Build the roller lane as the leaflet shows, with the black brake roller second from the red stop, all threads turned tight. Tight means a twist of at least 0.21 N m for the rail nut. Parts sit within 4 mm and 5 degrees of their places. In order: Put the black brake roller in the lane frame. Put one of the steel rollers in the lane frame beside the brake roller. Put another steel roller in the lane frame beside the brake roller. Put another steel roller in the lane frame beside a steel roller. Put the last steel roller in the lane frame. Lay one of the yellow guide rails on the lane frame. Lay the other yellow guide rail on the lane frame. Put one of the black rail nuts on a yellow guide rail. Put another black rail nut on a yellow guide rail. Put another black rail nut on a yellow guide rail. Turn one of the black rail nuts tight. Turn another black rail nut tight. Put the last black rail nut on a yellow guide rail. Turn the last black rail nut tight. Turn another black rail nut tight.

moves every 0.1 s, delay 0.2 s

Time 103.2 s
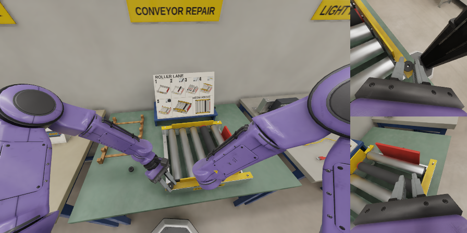C544 R560633312560564547561500421020e561522280 L498649290558568455439500421025e422541298

hold
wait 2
R503500510500494500503 L500500500501500500513
R507501523500487500507 L500499500
R513501544499476501500 L500493500
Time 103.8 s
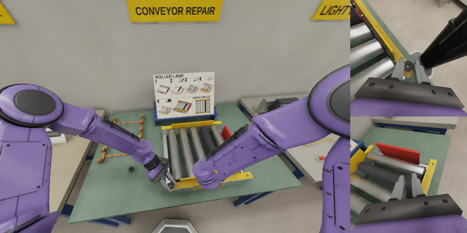C544 R560633313560564547562500421021e562522279 L498648290558568455439499421026e422541298

R518502561499466501505 L499487501
R525501569499459501500e544498491 L494479505499496499500
R530501567499455501504e558504489 L488476510499491499500
R536501559499454501500 L485480512499489499500
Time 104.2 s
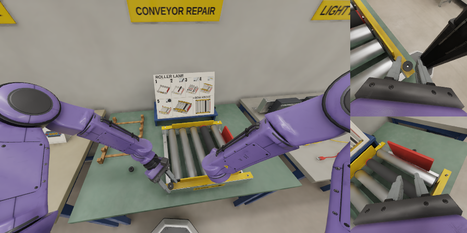C544 R564634326546565560579500439032e568521278 L498646290558569456439500421038e422539297

R542502551499453500504 L485489511500490500500
R551502541499453500500 L491496507500493500500
R559504533499453500500
R564508523499455499500
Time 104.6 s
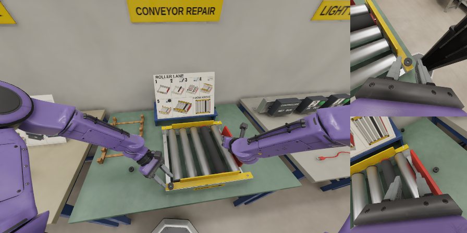C544 R575634349507567574599501489040e593525273 L493640294563568462449500414038e415535291

R565514515499458499503
R556530508499468499500
R543545503500479499500
R524549501501489500500
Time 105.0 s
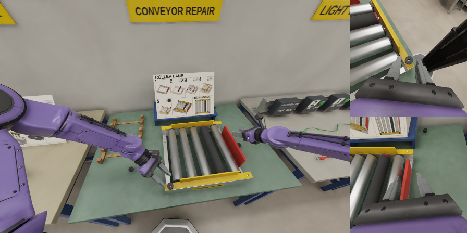C544 R594636360467568566590501544043e625550257 L491639295564568464451500413038e412535290

R510541501501495500500
R503525500
hold
hold
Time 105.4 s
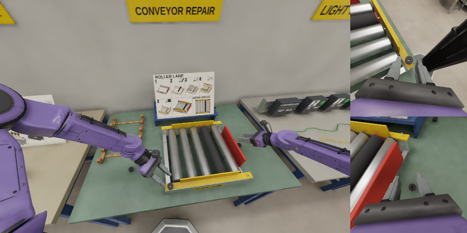C544 R606652360455568558579501561043e630570257 L492639295564568464451500413038e413535290

hold
hold
hold
hold
R500504500
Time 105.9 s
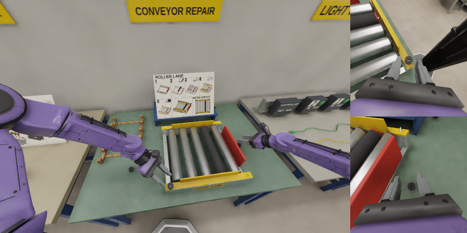C544 R606655360455568558579500561043e630571258 L492639295564568464451500413038e413535290

R500509500
R500518500
R500525500
R501528500
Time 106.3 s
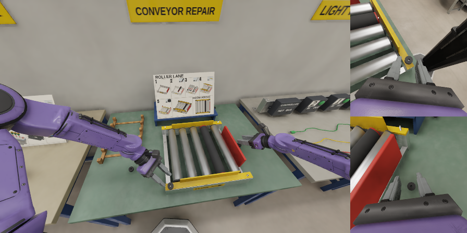C544 R606657361455568558579500561043e630572259 L492639295564568464451500413038e413535290

R500526499
R500519499
R500512499
R500506500
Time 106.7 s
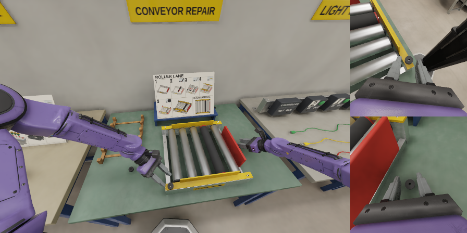C544 R606667360455568558579500561043e628578262 L492639295564568464451500413038e413535290

hold
hold
hold
R500500500500500500470
hold
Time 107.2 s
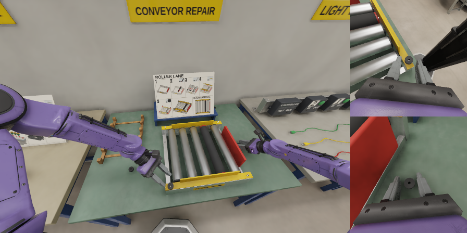C544 R606669360455568558579500561043e628579263 L492639295564568464451500413038e413535290

hold
hold
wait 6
R500490499
R499479495
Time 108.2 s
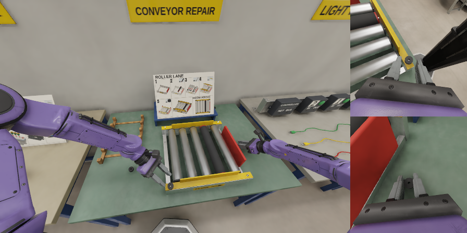C544 R606669360455568558579500561026e628579263 L492639295564568464451500413038e413535290

R496470478500498500500
R492468457500495500500e517488448
R492471441500492501500e520509425
R492475435500491501500e513538410 L500499499
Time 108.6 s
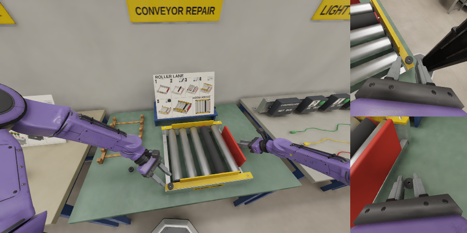C544 R605661356455568558579500562026e630575259 L492640295564568464451500413038e413535289

R500479433499491501500e501556407
R507480431499491500500
R504479430499491500500
R491478430499491500500
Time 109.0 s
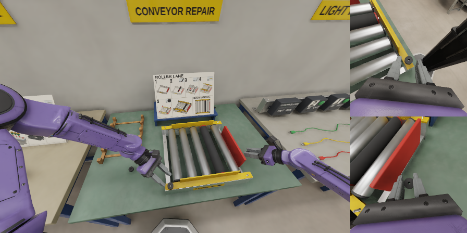C544 R604652334449567553572500569026e635584230 L492639295564568464451500413038e413535290

R475480436499491500500e474515441
R465484445499492500500e475508451
R468492461499493500500e481505467
R479501477e489501482
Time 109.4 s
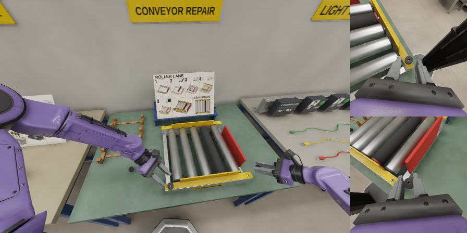C544 R600644310444568548565500576026e627595203 L492639295564568464451500413038e413534290

R491505490
hold
hold
R500500499
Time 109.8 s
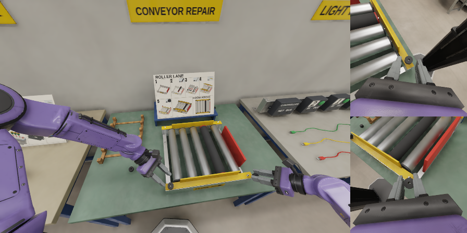C544 R593644302442568545561500579026e622597194 L492639295564568464451500413038e413535290

hold
hold
hold
hold
hold
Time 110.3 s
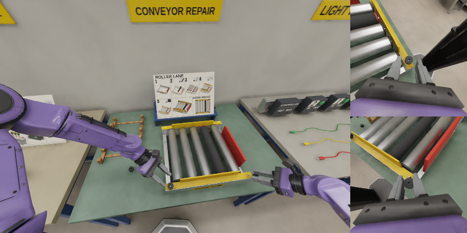C544 R593645302442568545561500579026e621597194 L492639295564568464451500413038e413535290

R499500500
R498500501
R496500503
R496500504
R495500504
R495500504
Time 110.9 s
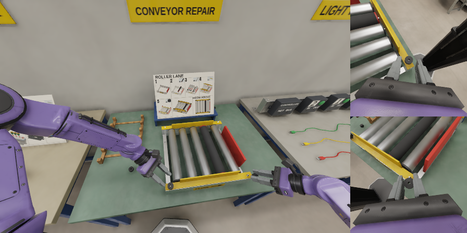C544 R592645302442568545561500579026e622597194 L492639295564568464451500413038e413535290

R494501504
R494501504
R495502504
R495502505
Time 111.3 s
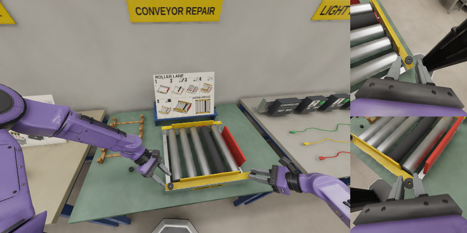C544 R590645304442568544561500579026e623596196 L492639295564568464451500413038e413535290

R496502504
R497503503
R498505501
R499506501
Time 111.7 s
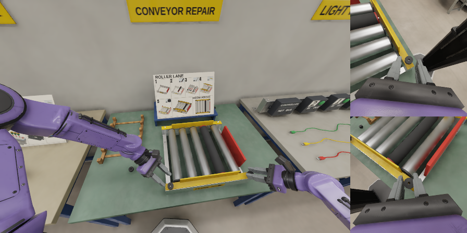C544 R588646305442568544561500579026e624596198 L492639295564568464451500413038e413535290

R500507500
R500506500
R500506500
R500504500
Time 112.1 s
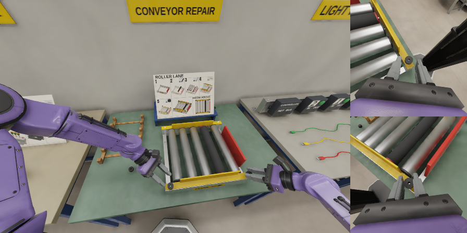C544 R588648306442568544561500579026e624596198 L492639295564568464451500413038e413535290

hold
hold
L499500501
L493502504500496500500
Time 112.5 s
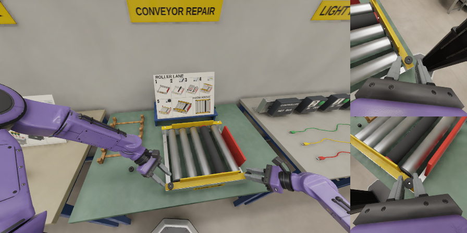C544 R588649306442568545561500579026e625596199 L492639295564568464451500413038e413535290

L484505508500492500500
L469510516500484500500
L455514523500477500503
L445517528500471500500
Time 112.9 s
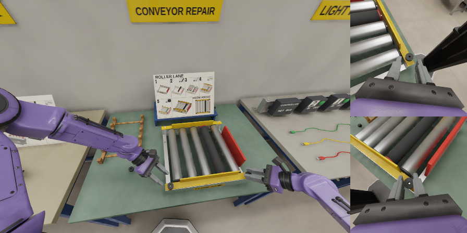C544 R588649306442568545561500579026e624596199 L488640297566568468457500410038e411535289

L441518529500469501500
L439519530500468501500
L439520530500468501500
L439520530500469501500
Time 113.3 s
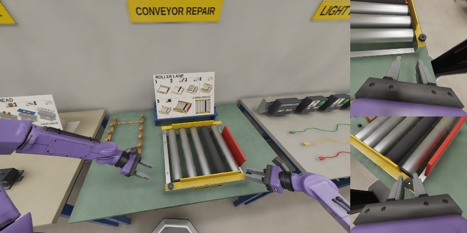C544 R588649306442568545561500579026e625596199 L469646306573568493490500400041e395539280

L442518528500471501500
L453514523500477501500
L467510516500484501500
L482506509500491500500
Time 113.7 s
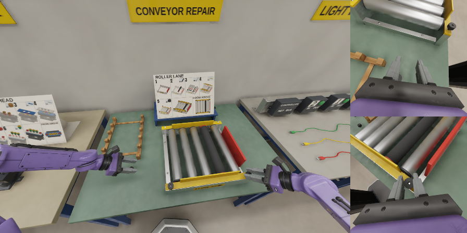C544 R588649306442568545561500579026e625596199 L448653317571568520527500404041e382545269

hold
hold
hold
hold
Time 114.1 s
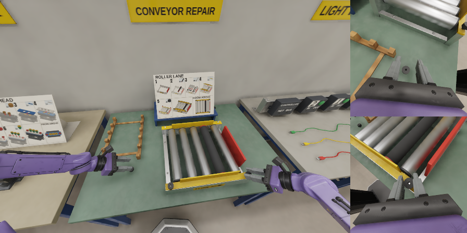C544 R588649306442568545561500579026e625596199 L441655320568568528537500407041e379548264

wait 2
L500504501
L500509501
L500518501
L500524501500499501500
L500527500
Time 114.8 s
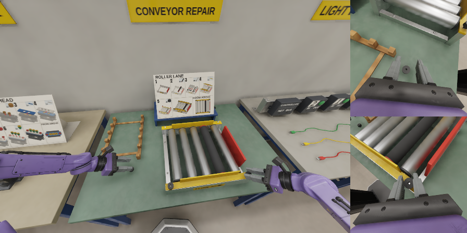C544 R588649306442568545561500579026e625596199 L441656320568568528538500407041e378550265

L500525500
L500519500500500500500
L500513500
L500507500
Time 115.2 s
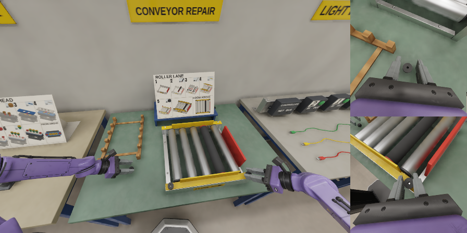C544 R588649306442568545561500579026e625596199 L441665320568568528538500408041e376558267

hold
hold
hold
L500500500500500500472
